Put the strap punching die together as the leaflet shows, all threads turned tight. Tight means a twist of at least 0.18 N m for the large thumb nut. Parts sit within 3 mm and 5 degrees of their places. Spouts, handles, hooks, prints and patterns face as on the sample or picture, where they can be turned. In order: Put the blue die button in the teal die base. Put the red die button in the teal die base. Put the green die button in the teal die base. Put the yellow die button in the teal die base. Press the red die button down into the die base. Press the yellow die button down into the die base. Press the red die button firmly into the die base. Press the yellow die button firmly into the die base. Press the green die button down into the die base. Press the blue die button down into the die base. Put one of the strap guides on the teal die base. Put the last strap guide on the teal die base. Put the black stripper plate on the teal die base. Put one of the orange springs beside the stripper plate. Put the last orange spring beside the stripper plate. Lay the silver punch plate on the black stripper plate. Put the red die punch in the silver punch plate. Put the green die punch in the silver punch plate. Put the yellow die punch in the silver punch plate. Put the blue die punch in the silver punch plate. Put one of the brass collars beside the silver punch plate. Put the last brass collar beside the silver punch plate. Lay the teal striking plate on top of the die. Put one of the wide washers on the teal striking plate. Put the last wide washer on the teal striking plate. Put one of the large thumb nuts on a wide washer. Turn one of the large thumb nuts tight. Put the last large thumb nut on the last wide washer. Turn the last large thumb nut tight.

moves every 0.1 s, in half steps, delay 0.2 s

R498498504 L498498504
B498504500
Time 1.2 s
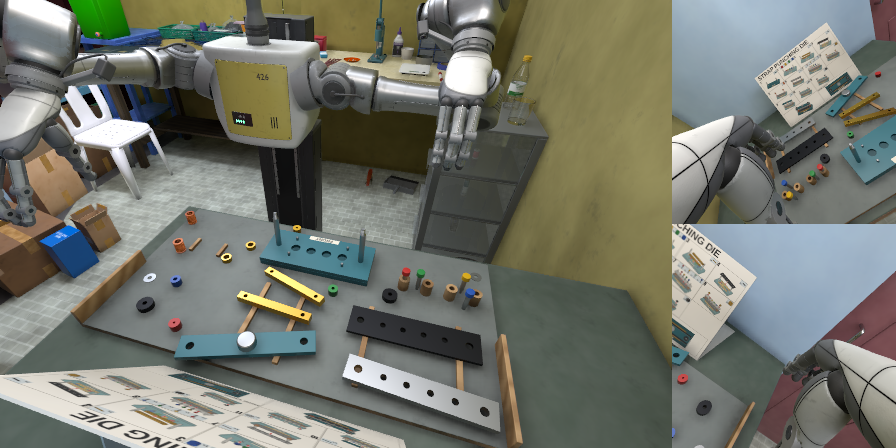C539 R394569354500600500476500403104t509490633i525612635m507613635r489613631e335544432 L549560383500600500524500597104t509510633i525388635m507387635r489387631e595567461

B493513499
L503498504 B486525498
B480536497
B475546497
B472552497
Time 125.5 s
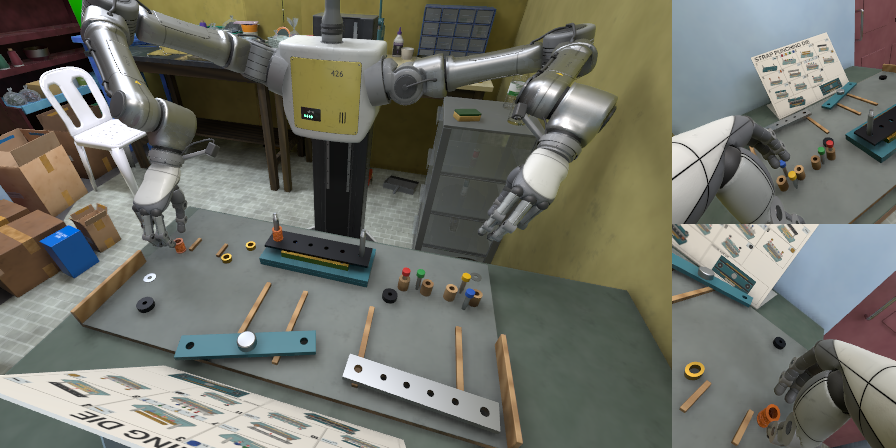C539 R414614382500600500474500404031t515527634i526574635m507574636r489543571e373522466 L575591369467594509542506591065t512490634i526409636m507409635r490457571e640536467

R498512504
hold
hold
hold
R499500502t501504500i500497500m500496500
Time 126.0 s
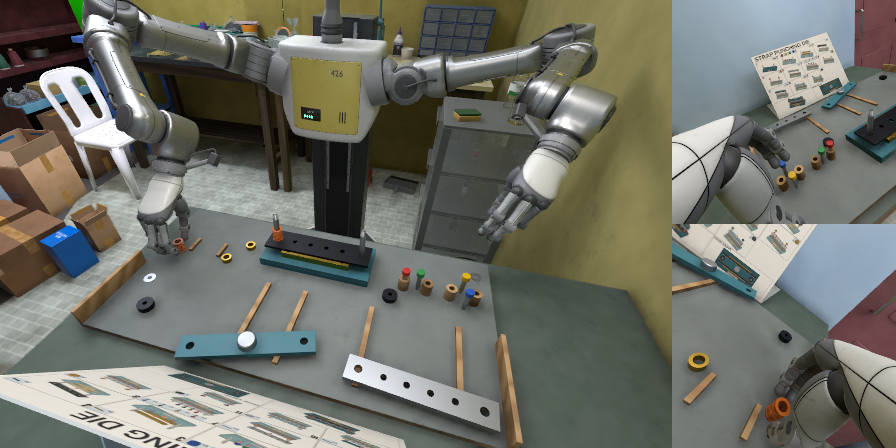C539 R415619382501600500474500404031t515527634i526574635m507574636r489543571e372525465 L575591369467594509542506591065t512490634i526409636m507409635r490457571e640536467

Rt501506500i500496500m500495500
Ri500496500m500494500
Rt501505500i500496500m500494500
Rt501504500i500496500m500494500
Rt501505500i500496500m500494500
Rt500499500i500495500m500499499
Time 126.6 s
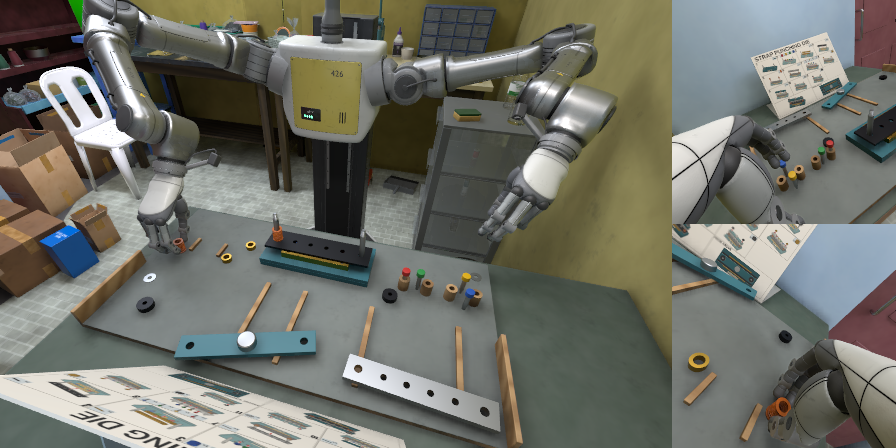C539 R415619382501600500474500404019t516533634i526570635m507567636r489543571e372525465 L575591369467594509542506591065t512490634i526409636m507409635r490457571e640536467

Ri500498500
Rt501507498m500496498
Rt502514496i499498499m500494498r500500497
Rt501511497m500495499
Rt501510497i499496498m500495498r500500497
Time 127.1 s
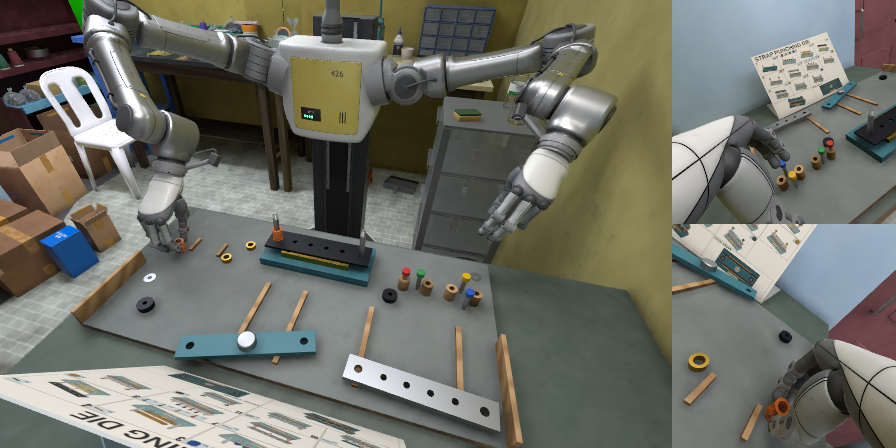C539 R415619382501600500474500404016t516534635i526566636m507565635r489543571e372525465 L575591369467594509542506591065t512490634i526409636m507409635r490457571e640536467

R499496502t501510497m500494497r500500497
R499494502t501510497r500500497
R499482502t501510498m500494498r500500497
R499462502t501510497r500501497e506478507
R508438502
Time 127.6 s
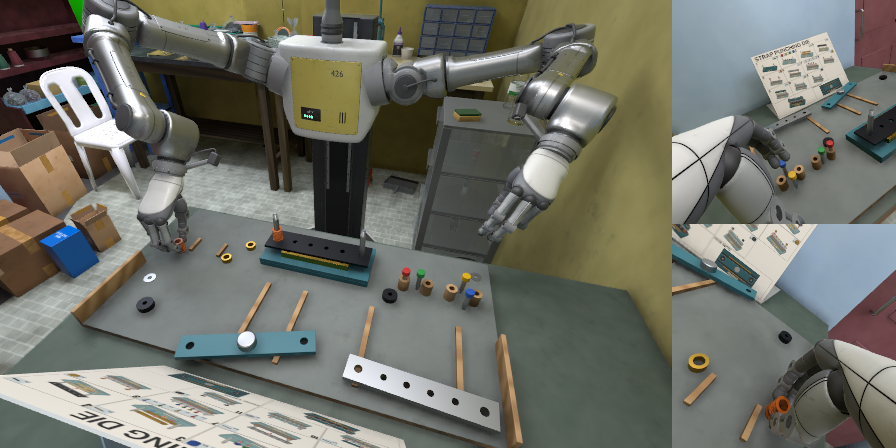C539 R415619382501600500474500404013t516536634i526566635m507564635r489544566e372525465 L575591369467594509542506591065t512490634i526409636m507409635r490457571e640536467

R524418500t501510497r500501497
R546416497
R570430493
R588450490t501509497m499493497r500501498
R598470488t501509497
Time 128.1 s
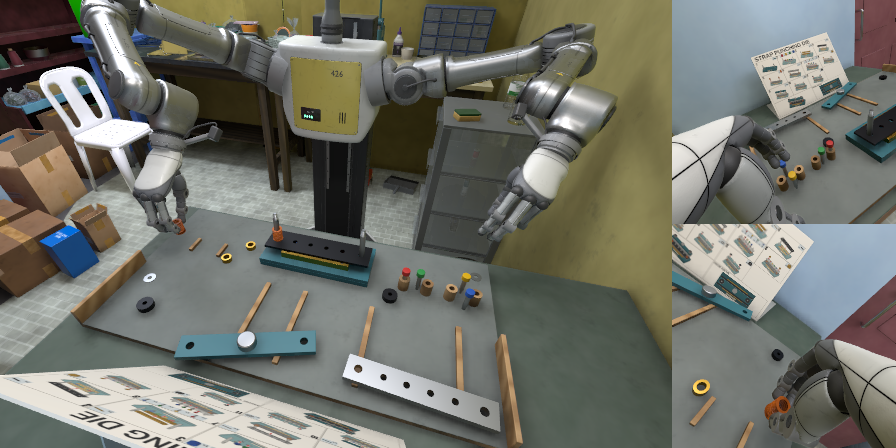C539 R420603381501600500474500404013t516536634i526566635m507564636r489545562e375516467 L575590369467594509542506591065t512490634i526409636m507409635r490457571e640536467

R603480488t501510497r499502499e572482450
R602484490t501512497i499495499m500493497
R602484490t501513497i499494499m500492497
R602484490t501514496
R602484490t501514496i499494498m500492496
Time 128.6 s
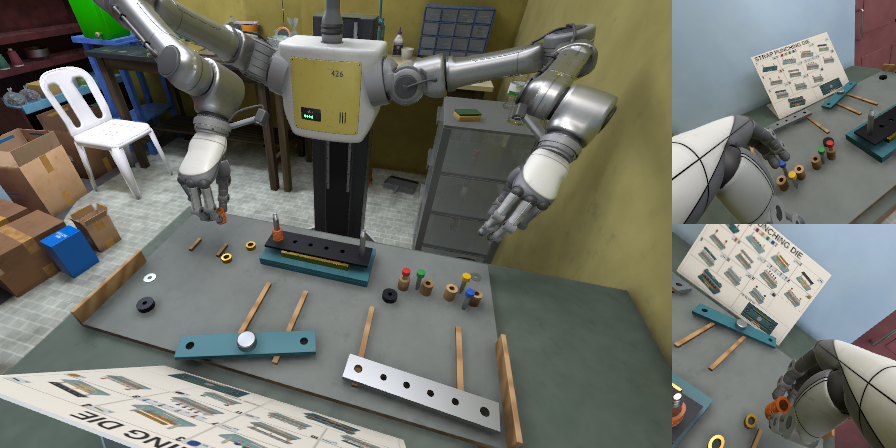C539 R443595378501600500474500404013t516536634i526566635m506563635r489546560e392510457 L575591369467594509542506591065t512490634i526409636m507409635r490457571e640536467

R602484490t501514496
R604484489t501514496e589498466
R603482488t501514495
R602482490t501514495
R602482490t501514496
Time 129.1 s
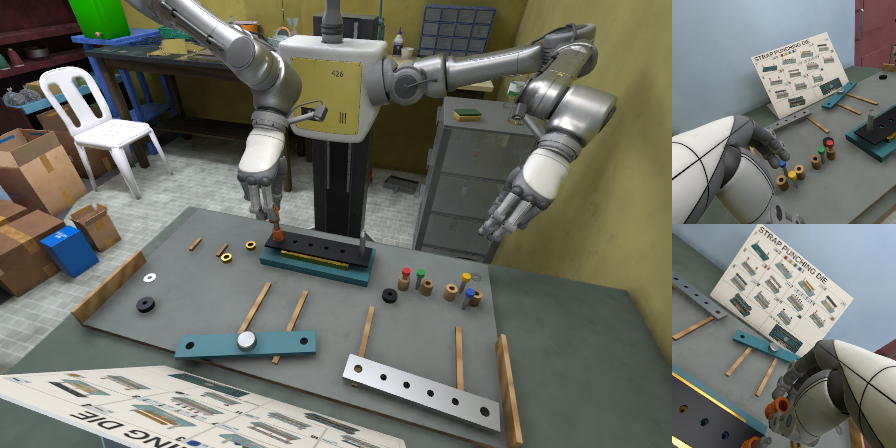C539 R474591375500600500474500404012t516536634i526566635m507563635r488547560e413509447 L575591369467594509542506591065t512490634i526409636m507409635r490457571e640536467

R602484490t501514496
R602484490t501514496
R595488491t501514496
R581496491t501514496
R558510494t501514496
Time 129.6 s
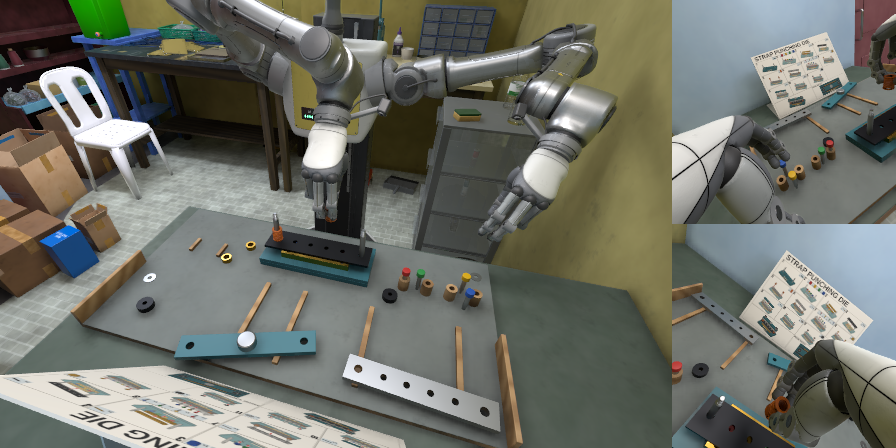C539 R502587371500600501474501404012t516536634i526566635m507563635r488547560e437511441 L575591369467594509542506591065t512490634i526409636m507409635r490457571e640536467

R529526498t501514496
R510526502t501514496
Rt501514496
R498502504t501514496
Rt501514495
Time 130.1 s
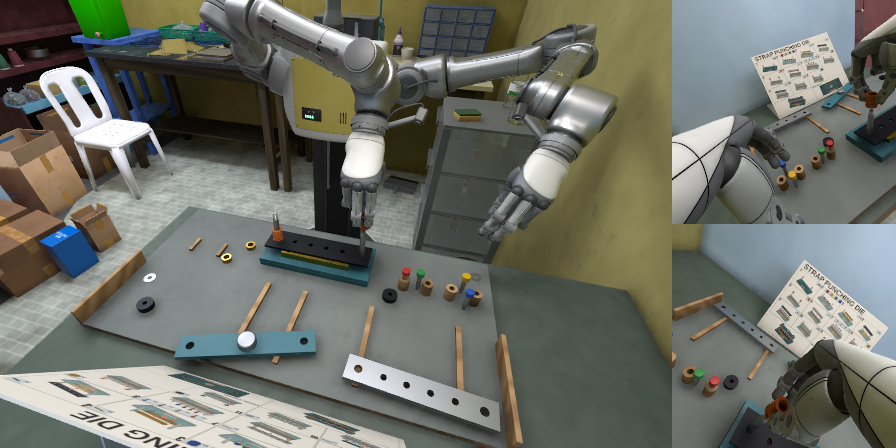C539 R516590370500600500474500404012t516536634i526566635m507563635r488547560e449516439 L575591369467594509542506591065t512490634i526409636m507409635r490457571e640536467

Rt501514495
R496500503t501514495
R495506502t501514496
R494512504t501514496
R497514505t501514496
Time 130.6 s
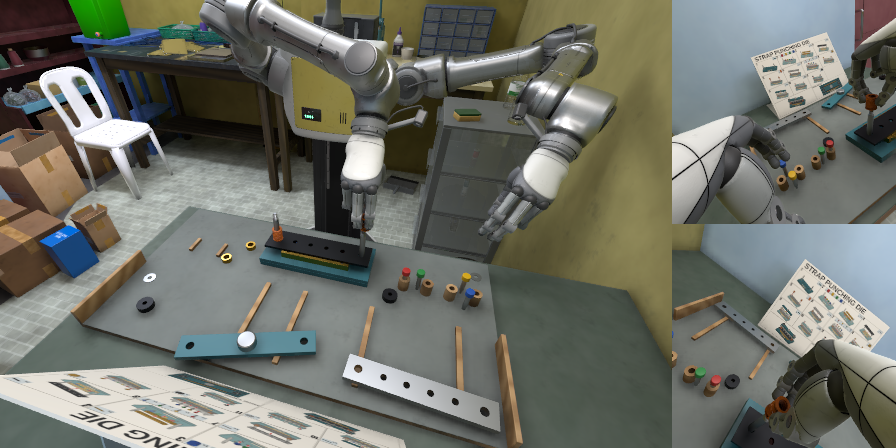C539 R516591370501600500474500404012t516536634i526566635m507563635r488547560e449516439 L575591369467594509542506591065t512490634i526409636m507409635r490457571e640536467

R498512504t501514496
R499510502t501514496
R498508504t501514496
R498506504t501514496
R498506504t501514496
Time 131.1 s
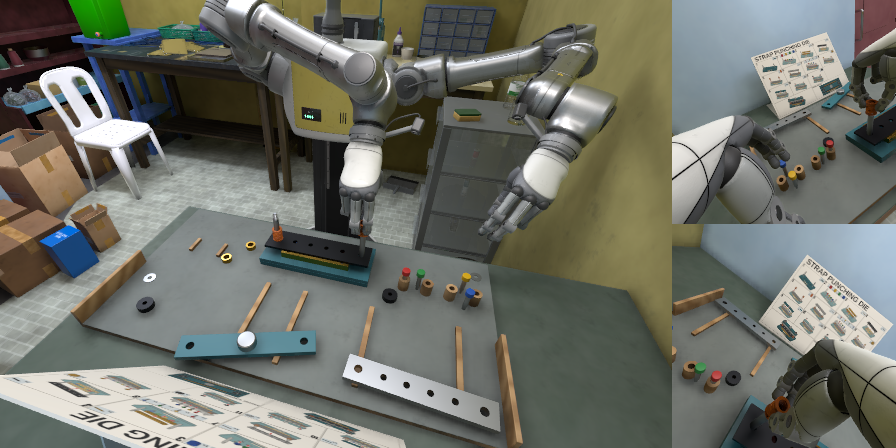C539 R515595370501600500474500404012t516536634i526566635m507563635r488547560e449518438 L575591369467594509542506591065t512490634i526409636m507409635r490457571e640536467

R499512502t501514496
R498522504t501514496
R498532504t501514495
R499540502t501514495
R499542502t501514495m499491496
